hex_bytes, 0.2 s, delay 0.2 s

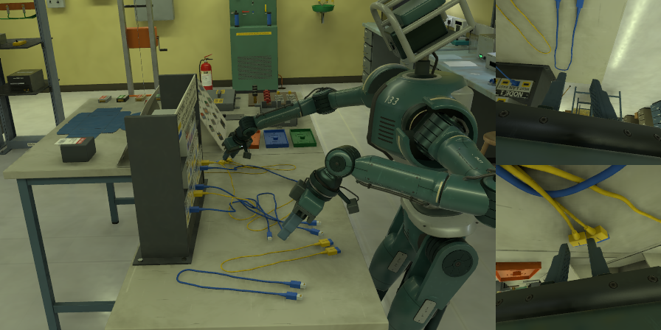R -101 728 1957, -40 76 52, -79 0 -61, 27. L 66 556 1016, -56 82 15, -26 -1 -97, 37. Base. Camera 1615, -1 37 93, 100 3 0

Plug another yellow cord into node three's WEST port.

8247FC828800800800A84800800800800800800A90800800800
